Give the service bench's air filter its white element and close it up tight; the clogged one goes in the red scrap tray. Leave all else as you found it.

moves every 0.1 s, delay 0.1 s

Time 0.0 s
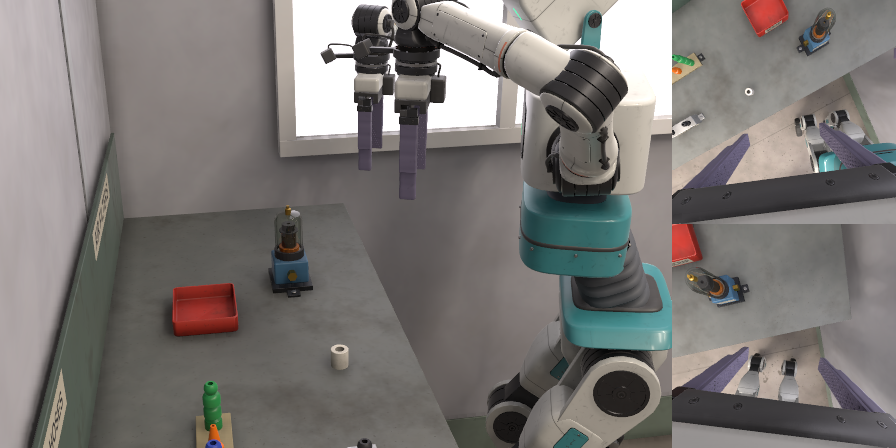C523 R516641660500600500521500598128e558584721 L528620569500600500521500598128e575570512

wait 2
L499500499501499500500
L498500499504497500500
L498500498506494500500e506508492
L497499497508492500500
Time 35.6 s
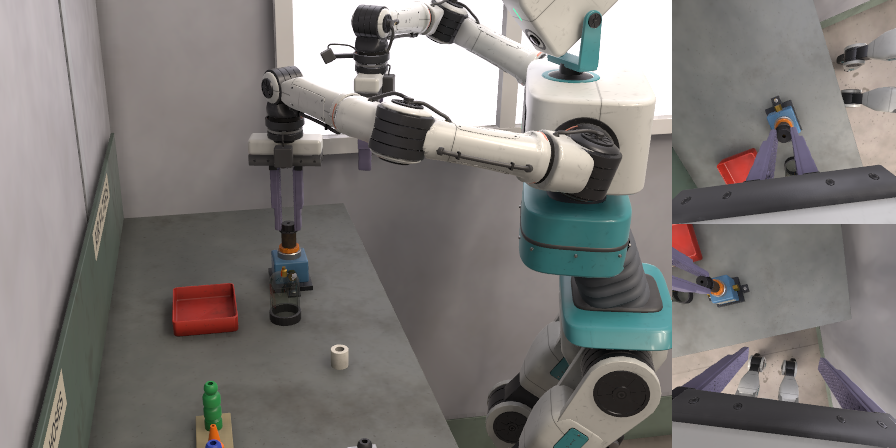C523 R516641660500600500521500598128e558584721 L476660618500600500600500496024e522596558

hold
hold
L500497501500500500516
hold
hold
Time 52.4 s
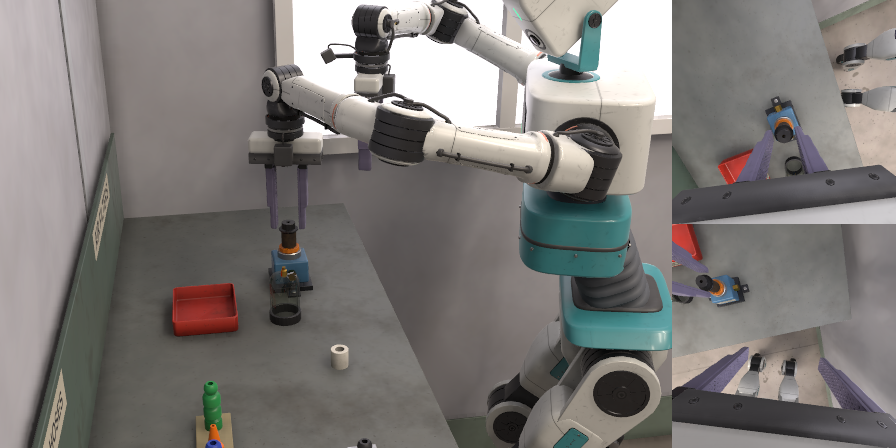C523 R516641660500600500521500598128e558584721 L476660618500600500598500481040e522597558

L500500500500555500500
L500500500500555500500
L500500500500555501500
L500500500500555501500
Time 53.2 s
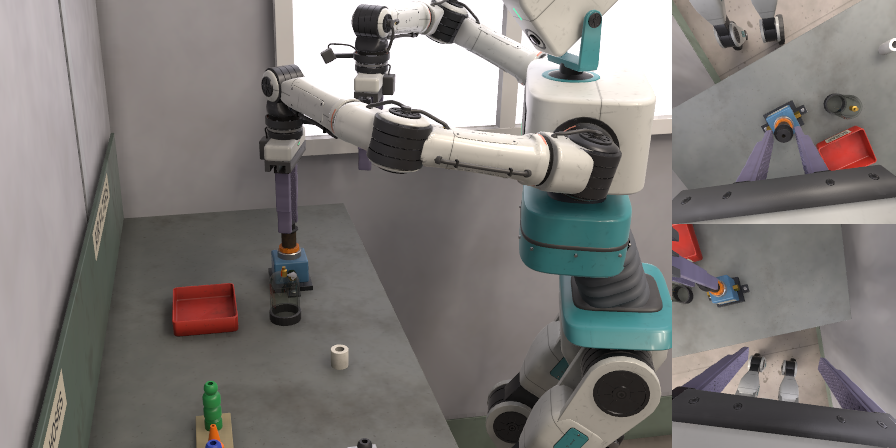C523 R516641660500600500521500598128e558584721 L476660618500600500472500404040e521600558

L500500500500555500500
L500500500500555500500
L500500500500555500500
L500500500500555500500
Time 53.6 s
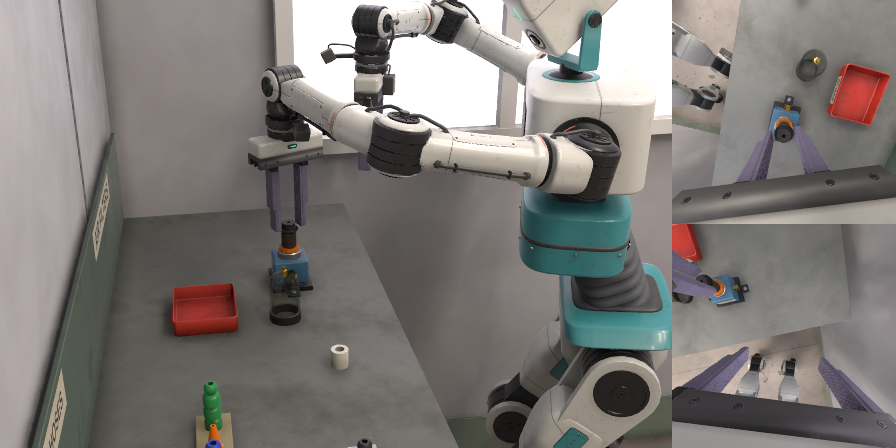C523 R516641660500600500521500598128e558584721 L476660618500600500410500457040e521601558

L500500500500555500500
L500500500500555500500
L500500500500554500500
L500500500500554500500
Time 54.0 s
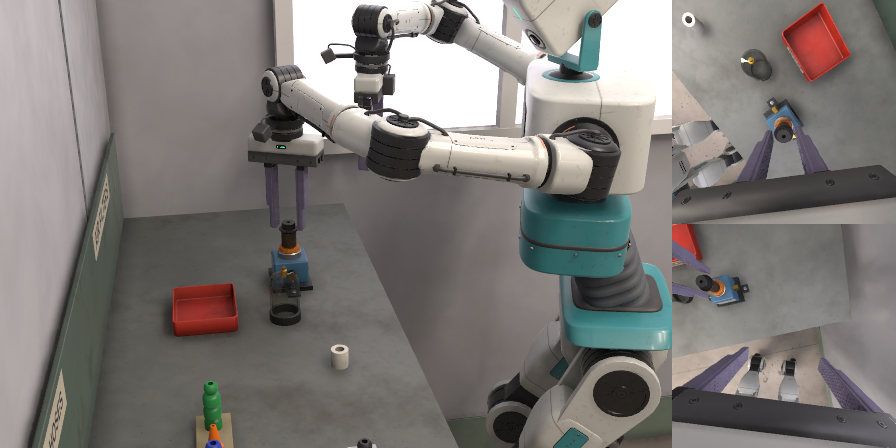C523 R516641660500600500521500598128e558584721 L476660618500600500408500538040e521603558

L500500500500555500500
L500500500500555500500
L500500500500555500500e500497501
L500500500500555500500
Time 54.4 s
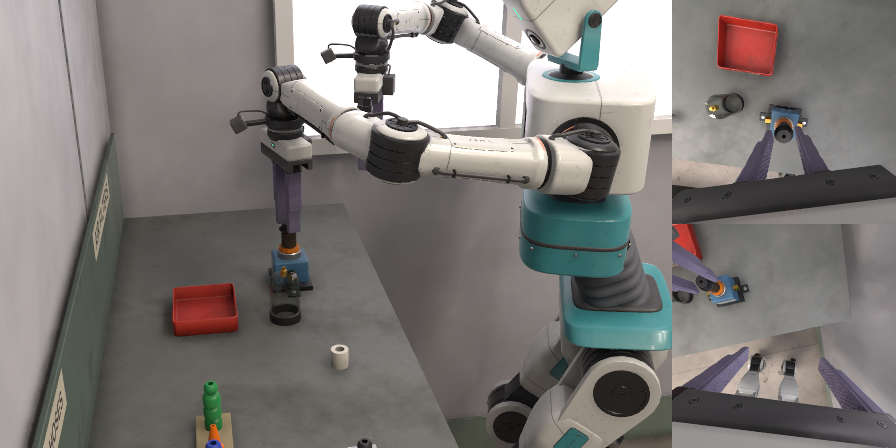C523 R516641660500600500521500598128e558584721 L476660618500600500466500594040e520604558

L500500500500555500500
L500500500500554500500
L500500500500554500500
L500500500500542500500
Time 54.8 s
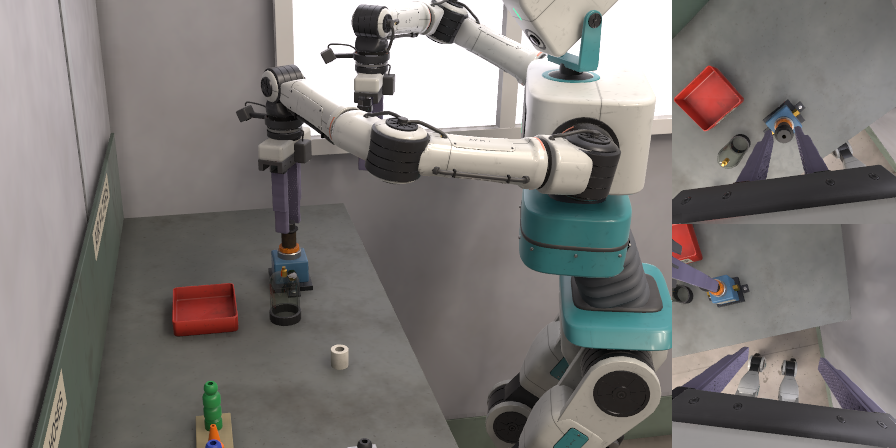C523 R516641660500600500521500598128e558584721 L476660618500600500547499588040e520604558

L500500500500521501500
hold
hold
hold
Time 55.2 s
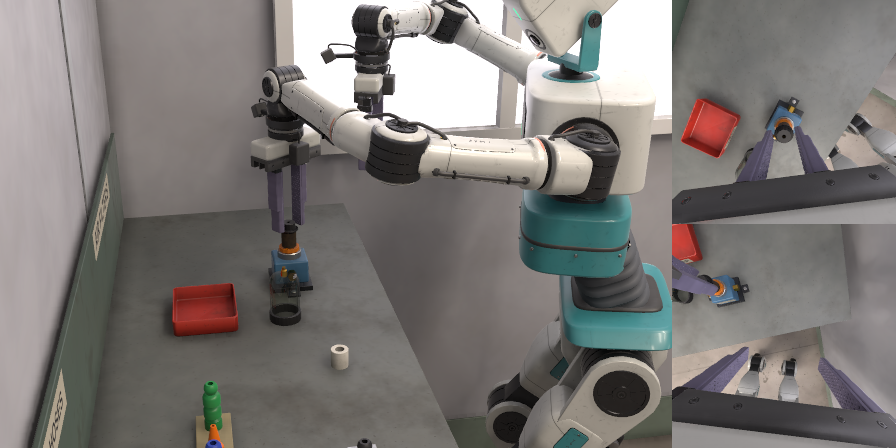C523 R516641660500600500521500598128e558584721 L476660618500600500570500571040e520604558

L500500500500499500460
hold
hold
hold
hold
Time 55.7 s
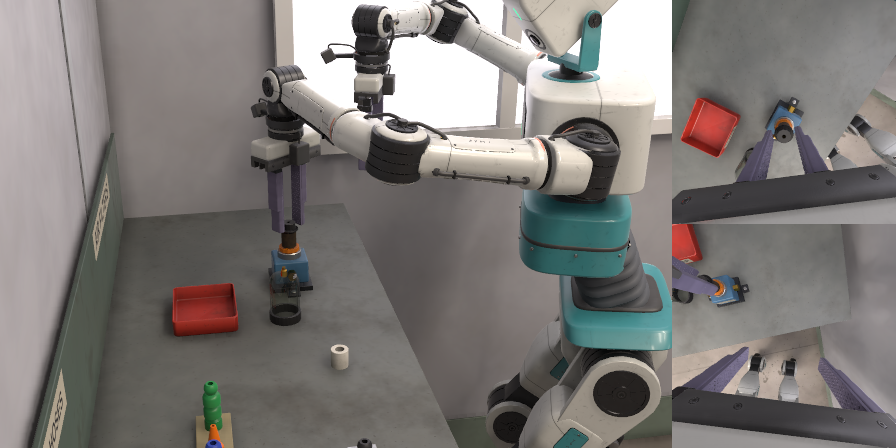C523 R516641660500600500521500598128e558584721 L476660618500600500570500572040e520604558

hold
hold
hold
L500499500500488500500
L500498500500466500500
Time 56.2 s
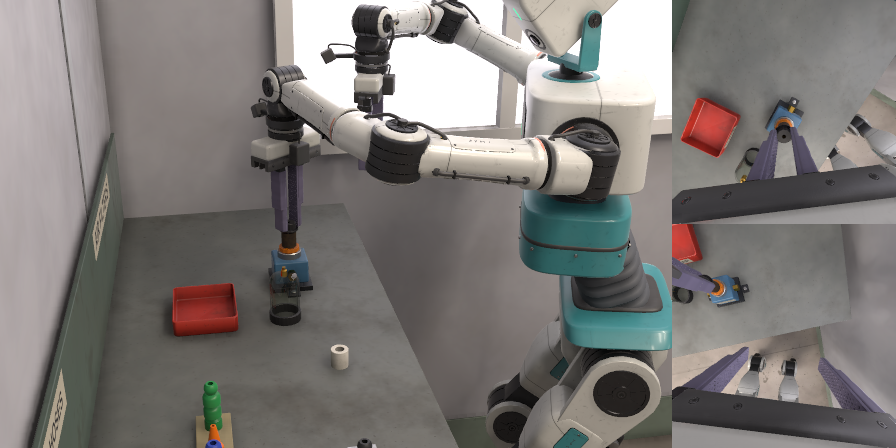C523 R516641660500600500521500598128e558584721 L476660618500600500568500573024e520604558

L500498500500450500500
L500497500500446500500
L500497500500445500500
L500497500500445500500
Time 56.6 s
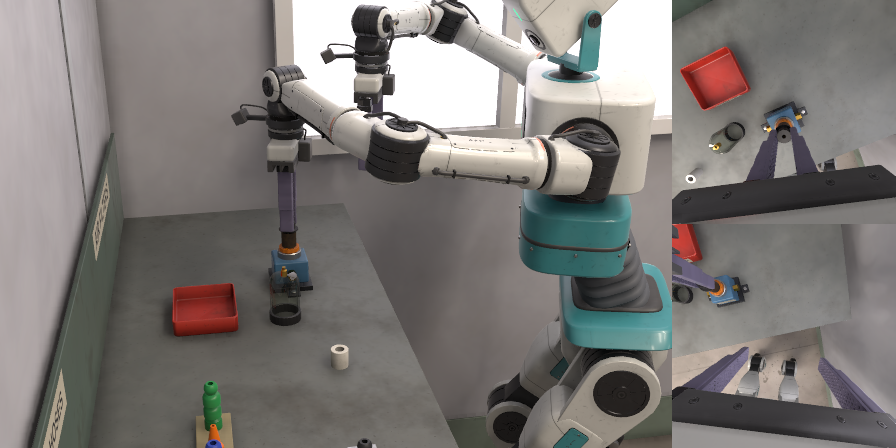C523 R516641660500600500521500598128e558584721 L476660618500600500501500600024e520604558

L500497500500445500500
L500497500500445500500e501494501
L500497500500445500500
L500497500500445500500
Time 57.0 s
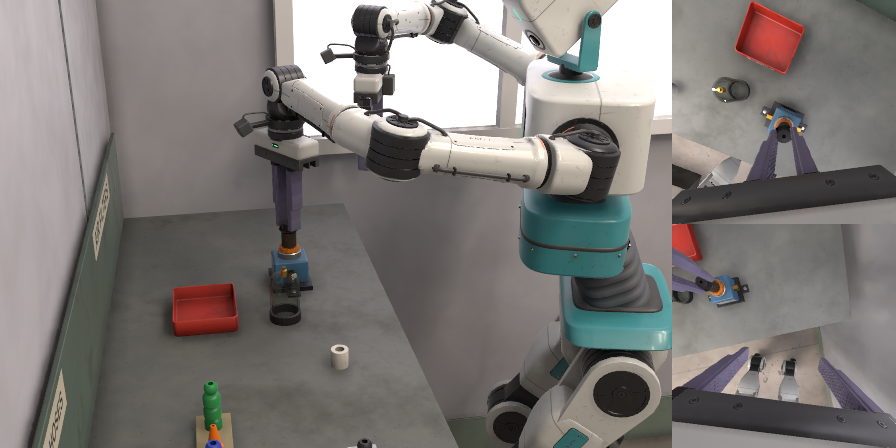C523 R516641660500600500521500598128e558584721 L476660618500600500426500568024e521603558

L500497500501445500500
L500497500501446500500
L500497500500446500500
L500497500500445500500
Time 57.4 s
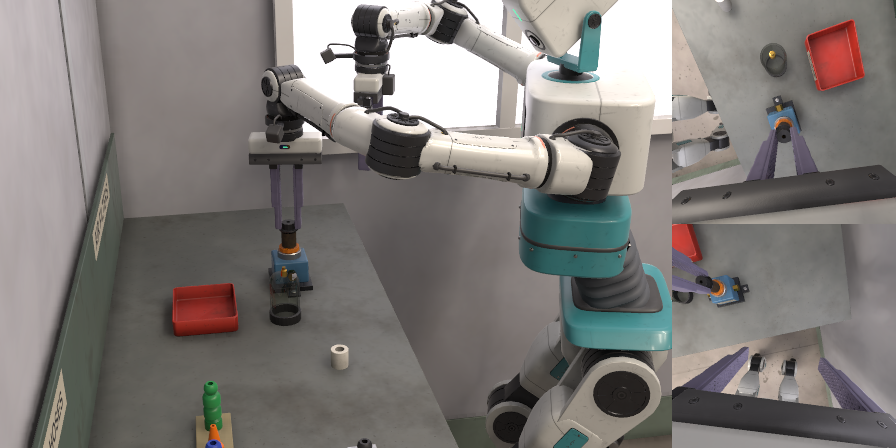C523 R516641660500600500521500598128e558584721 L476660618500600500400500491024e521602558

L500497500500445500500
L500497500500445500500
L500497500500445500500e501492501
L500497500500445500500
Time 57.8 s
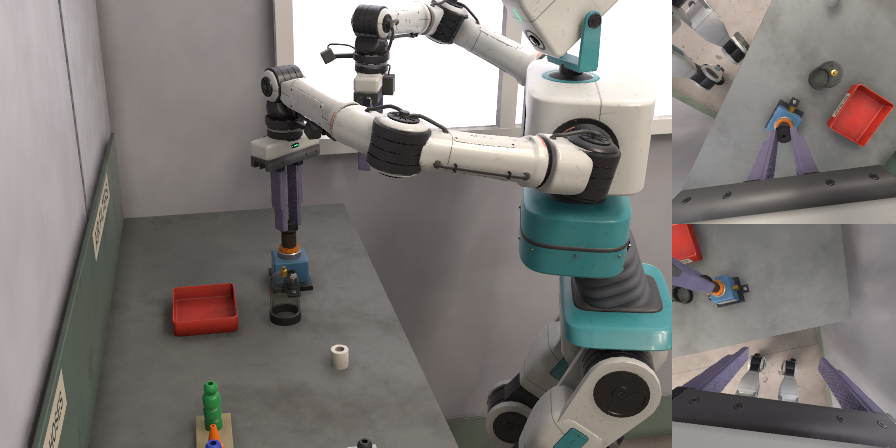C523 R516641660500600500521500598128e558584721 L476660618500600500440500420024e521601558

L500497500500445500500
L500497500500445500500
L500497500500445500500
L500497500500445500500
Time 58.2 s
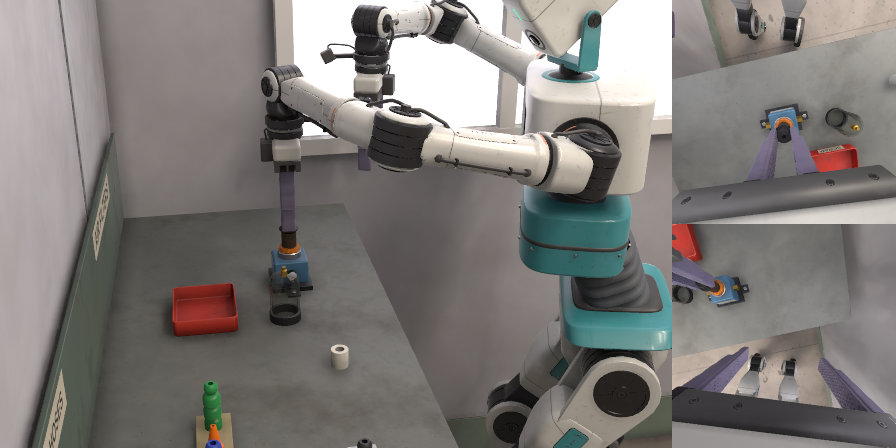C523 R516641660500600500521500598128e558584721 L476660618500600500519500402024e521599558

L500497500500446500500
L500497500500446500500
L500497500500445500500
L500497500500445500500
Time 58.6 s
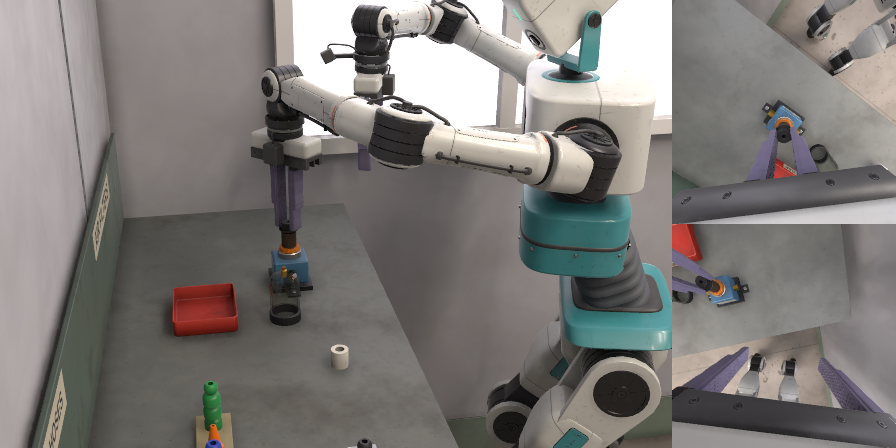C523 R516641660500600500521500598128e558584721 L476660618500600500585500448024e522598558

L500500500499445500500
L500501500499445499500
L500501500500458500500
L500501500500480500500
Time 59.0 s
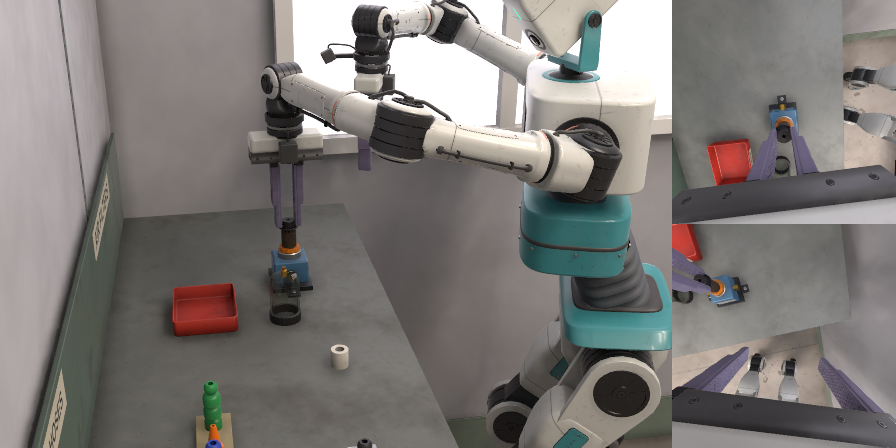C523 R516641660500600500521500598128e558584721 L476659618500600500596500527024e522596559

hold
hold
L502494499500504500500
L504489497500508500500e504491495
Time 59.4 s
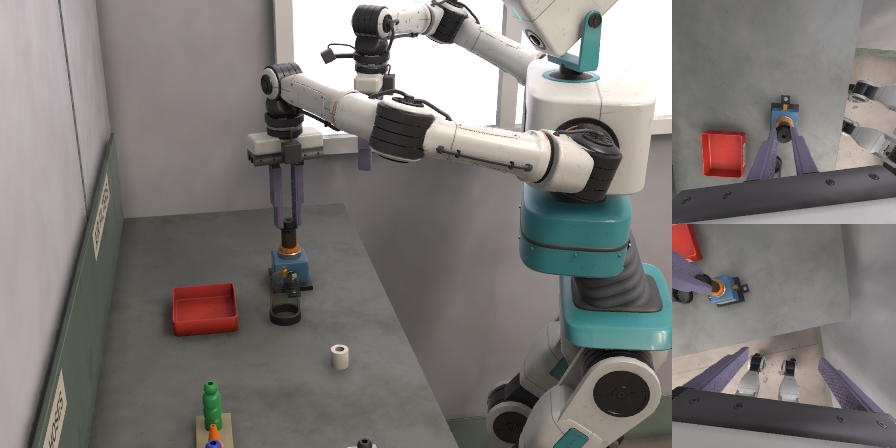C523 R516641660500600500521500598128e558584721 L476659618500600500594500535024e522596559

L512489489500511500500
L521494481500512500500
L529506474500513500500
L534517470500513499500
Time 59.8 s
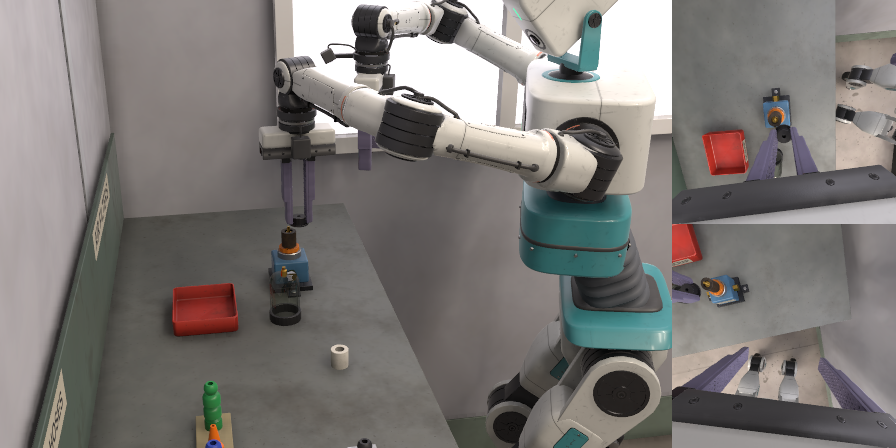C523 R516641660500600500521500598128e558584721 L482655612499600500598501519024e524593552

L532529472500513499500
L527539477500513499500
L520545483500513499500
L513546489500513499500
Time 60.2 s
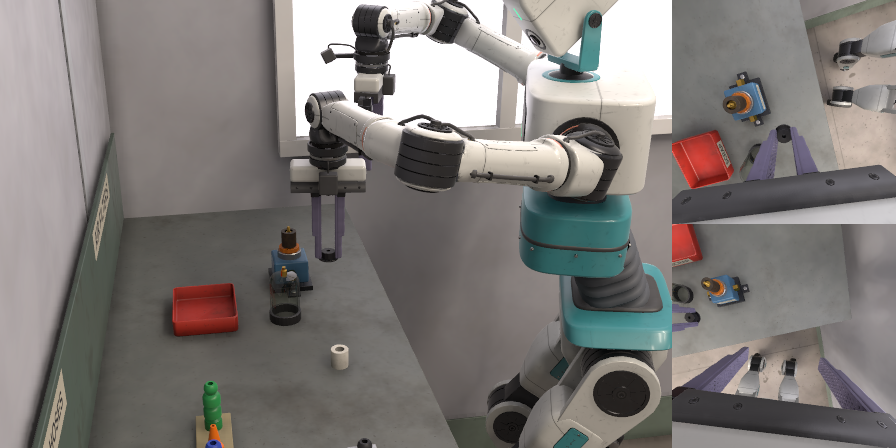C523 R516641660500600500521500598128e558584721 L495670600500600500600500499024e530598535

L506539494500513500500
L502529498500512500500
L501519499500509500500
L500511500500505500500
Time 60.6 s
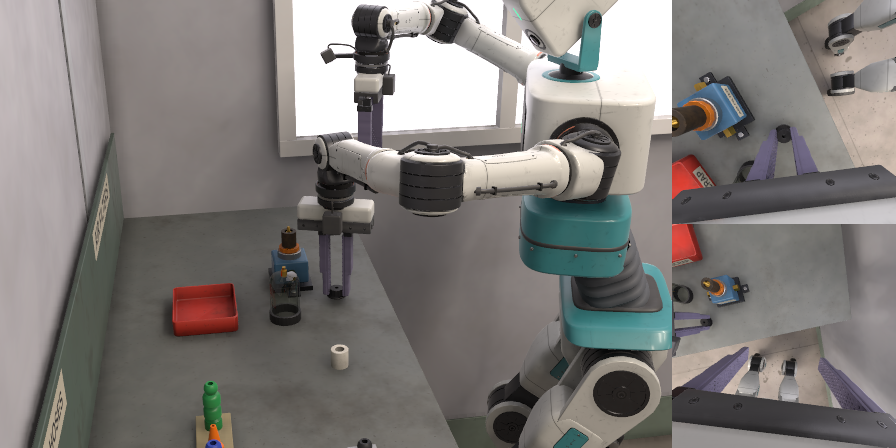C523 R516641660500600500521500598128e558584721 L498685598500600500598500480024e530606531

L500504500
L500501500
hold
hold
L500501500500500500524
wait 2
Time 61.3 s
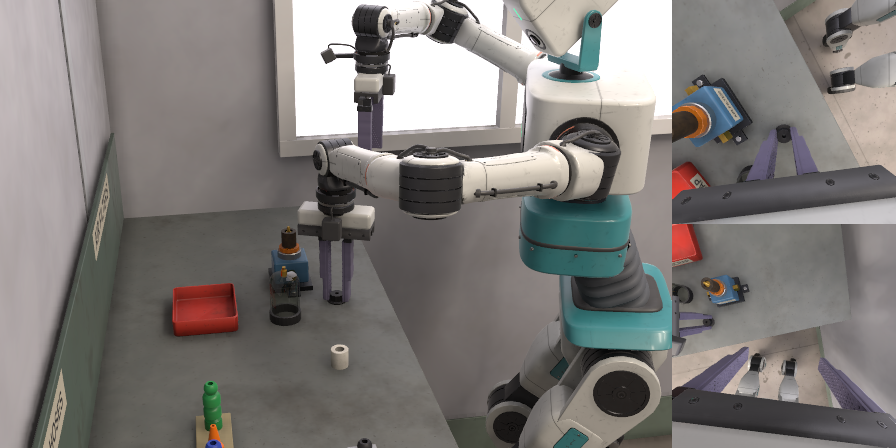C523 R516641660500600500521500598128e558584721 L498687598500600500597500477024e530607531

hold
hold
hold
L500495500500502500500
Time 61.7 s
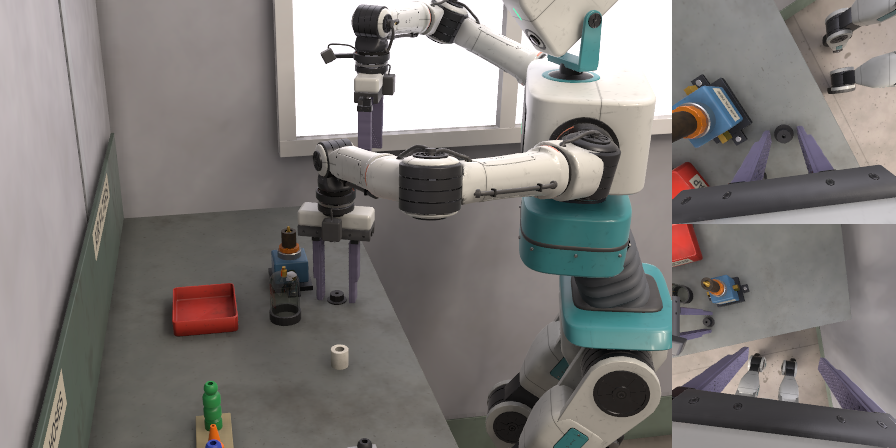C523 R516641660500600500521500598128e558584721 L498687598500600500597500477048e530607531

L499487500500507500500
L498475501499512501500
L496462503497515501500e499480507
L492454507496517501500
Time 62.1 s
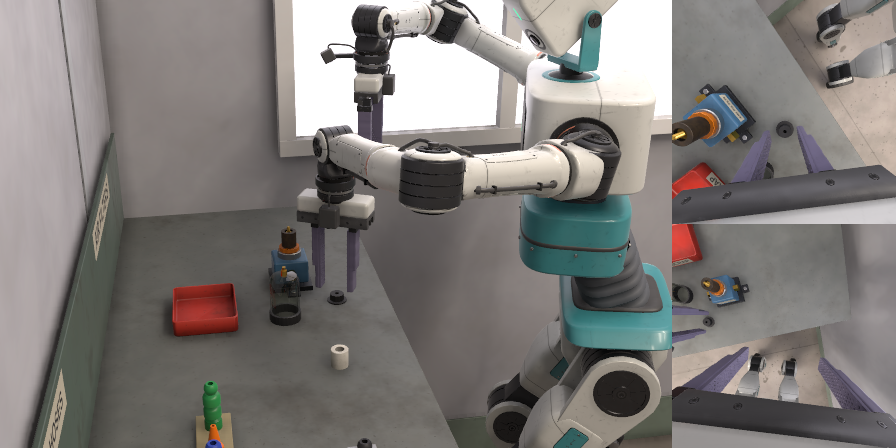C523 R516641660500600500521500598128e558584721 L497679598499600499594500465048e530605531

L486454511496517501500
L480459517496517502500
L474464523496517503500
L471474526496517503500
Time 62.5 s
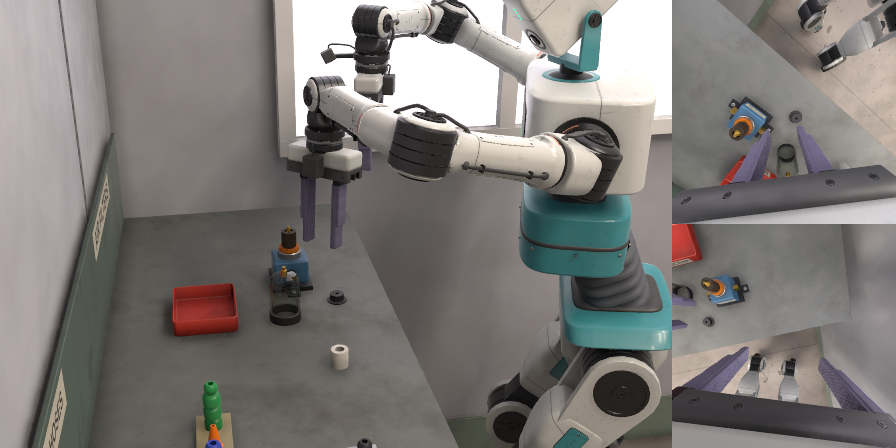C523 R516641660500600500521500598128e558584721 L490660604496600494581500441048e528596540

L469485527496517504500
L472497523497517504500
L479508518497517504500
L487518511498514503500
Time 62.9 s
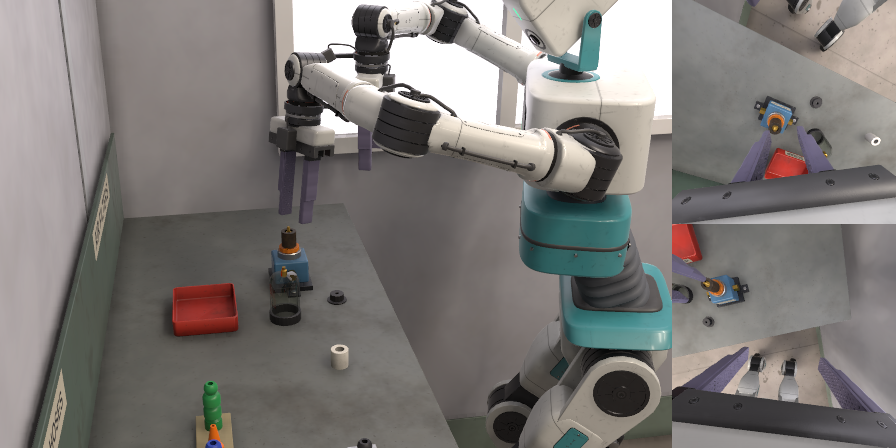C523 R516641660500600500521500598128e558584721 L478655615489599491563499422048e523593556

L493526505499509502500
L497526501500505502500
L500520500
L500511500
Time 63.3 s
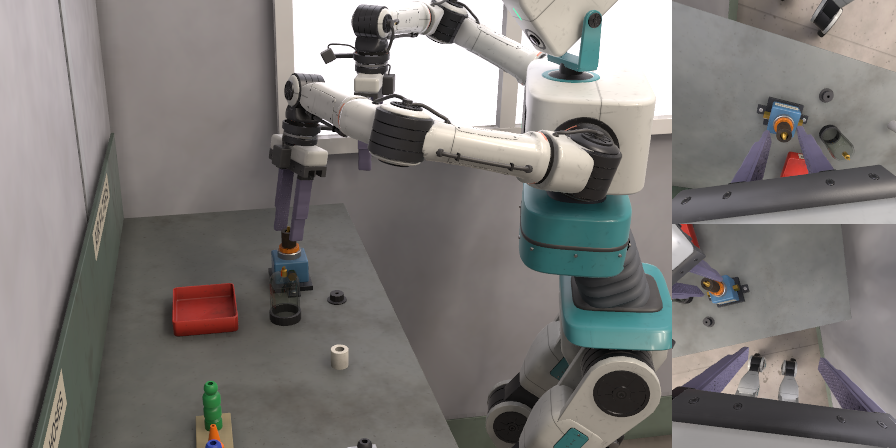C523 R516641660500600500521500598128e558584721 L475665618485598490553500415048e522597558

L500505500
hold
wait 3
L500500500500500500475
hold
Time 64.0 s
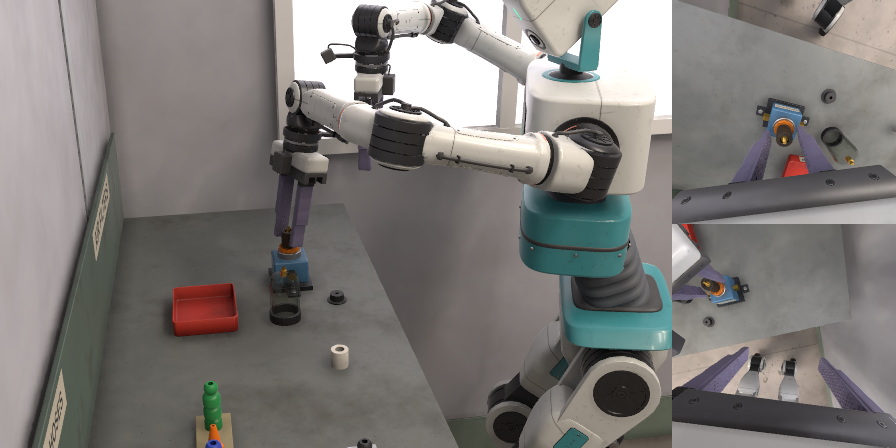C523 R516641660500600500521500598128e558584721 L475667618485598491553500415048e521599558

hold
hold
hold
hold
L500495500
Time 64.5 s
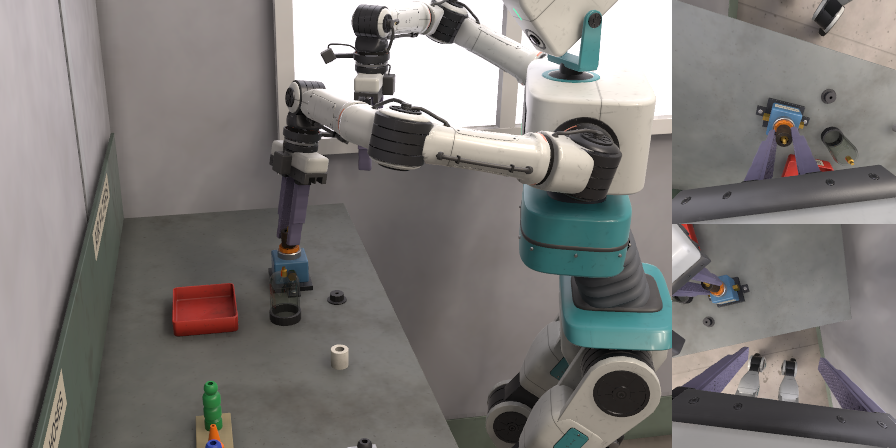C523 R516641660500600500521500598128e558584721 L475667618485598491553500415027e521599558

L500488500
L500479500
L500473500
L497474497
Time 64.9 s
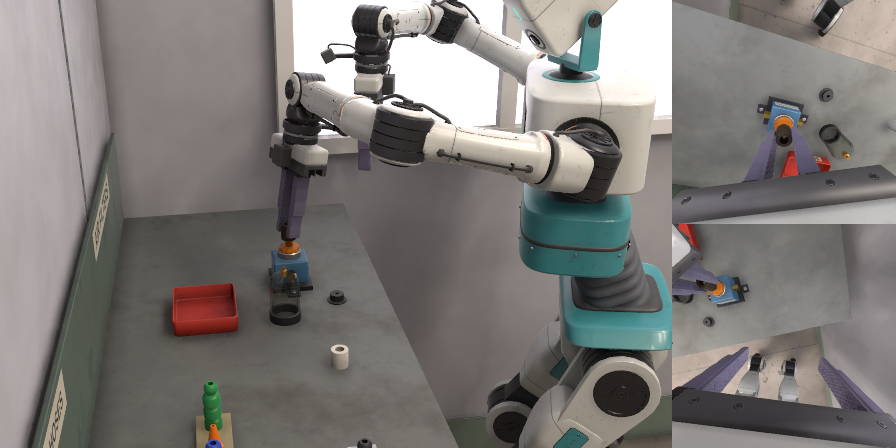C523 R516641660500600500521500598128e558584721 L475662617485598491553500415027e522596558

L492481492
L484490484
L474498474
L468505468
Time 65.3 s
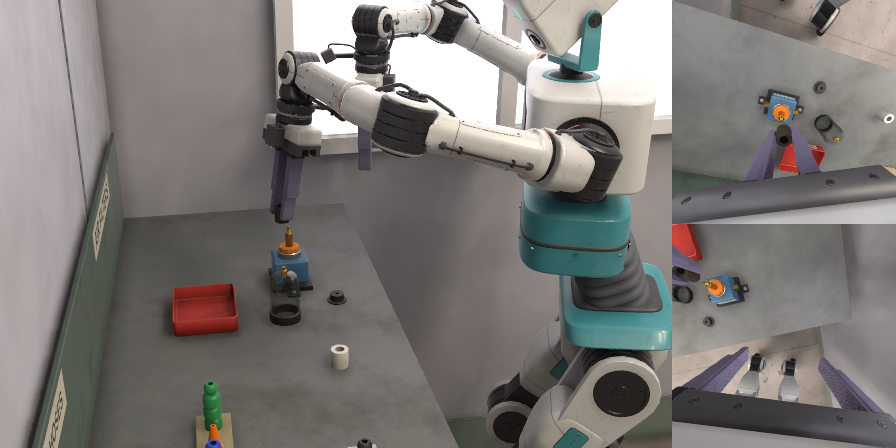C523 R516641660500600500521500598128e558584721 L472653614485598491553500415027e523593558

L466510466
L466513466
L466516467
L467519468
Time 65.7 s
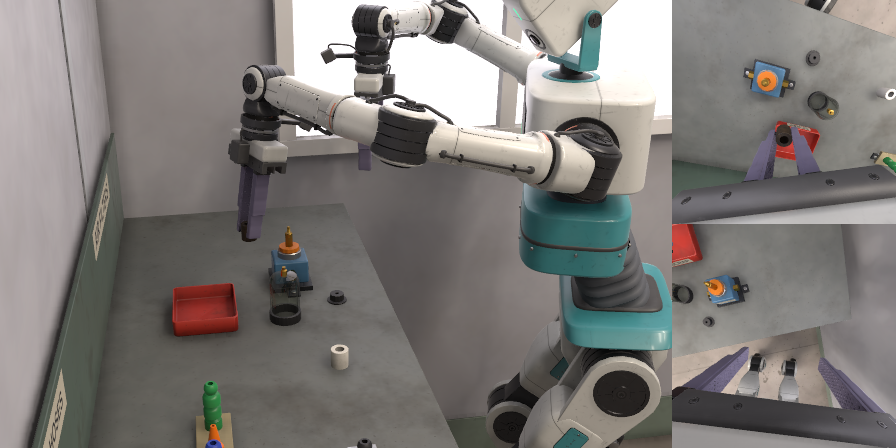C523 R516641660500600500521500598128e558584721 L457657600486599491553500415027e522597556

L468523469
L472525473
L477526479
L485523486
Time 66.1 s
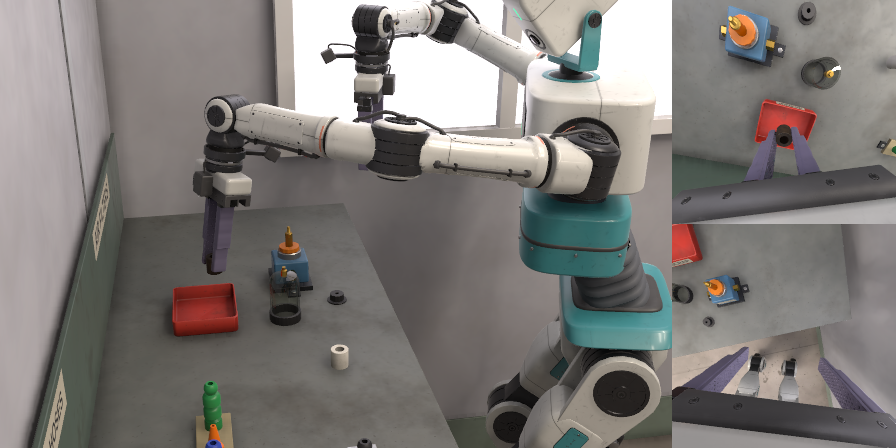C523 R516641660500600500521500598128e558584721 L443667586486599491553500415027e520604559

L493517494
L497510499
hold
hold
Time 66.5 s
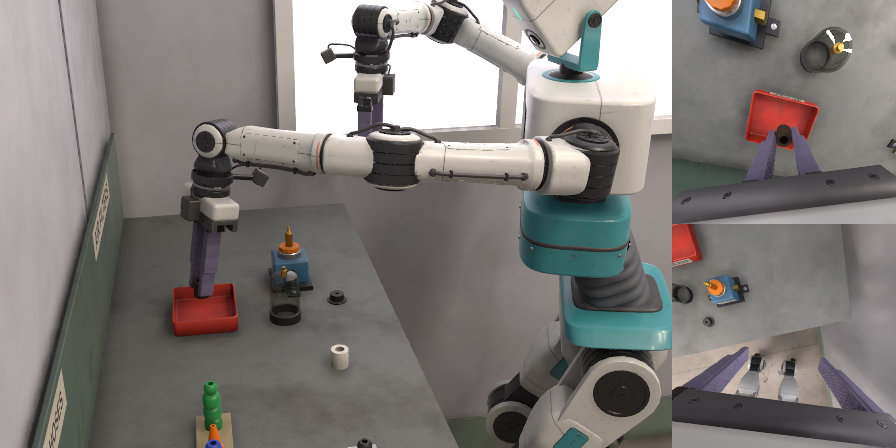C523 R516641660500600500521500598128e558584721 L439674582485598491553500415027e519609562

hold
L501500500
hold
hold
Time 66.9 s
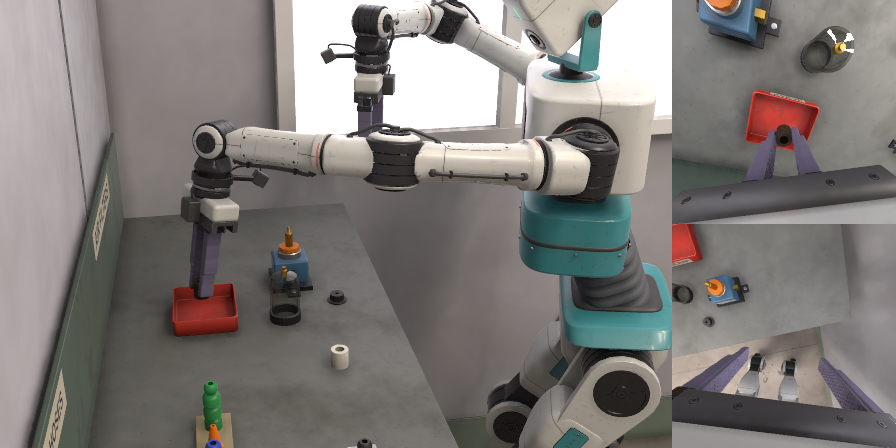C523 R516641660500600500521500598128e558584721 L439675583485598491553500415027e519609562

hold
L500507500
L500515500
L499520500
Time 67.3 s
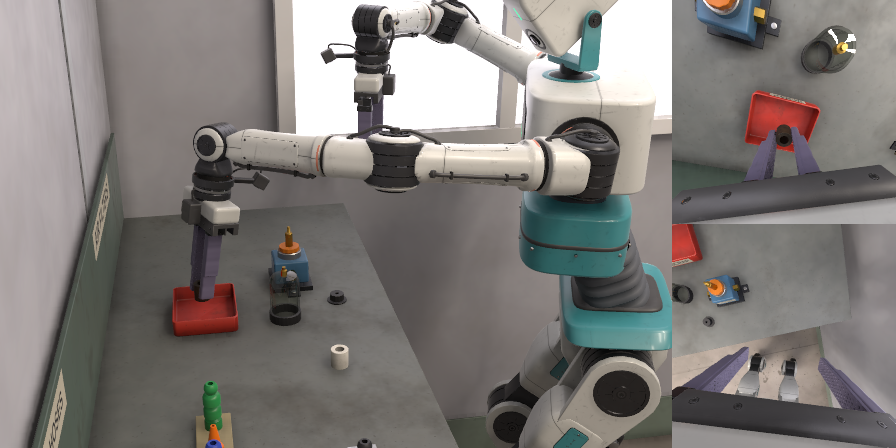C523 R516641660500600500521500598128e558584721 L439677583485598491553500415027e519609562

L499519500
L500515500
L500509500
hold
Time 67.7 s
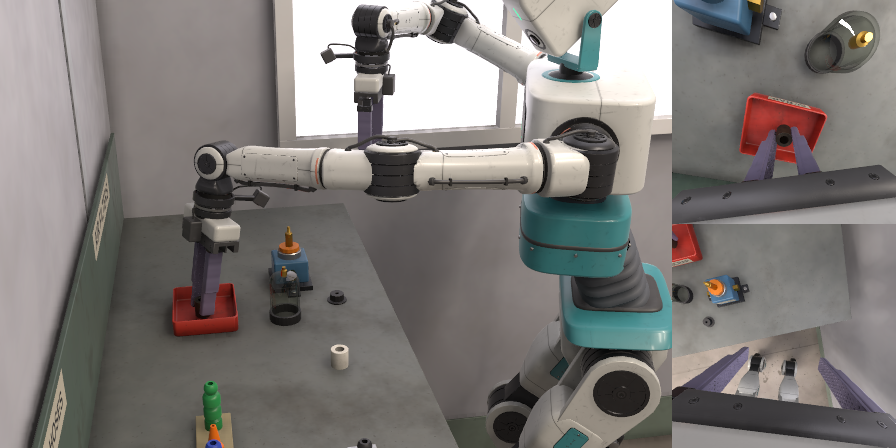C523 R516641660500600500521500598128e558584721 L439684583485598491553500415027e519613562

L500501500
hold
hold
L500500500500500500513
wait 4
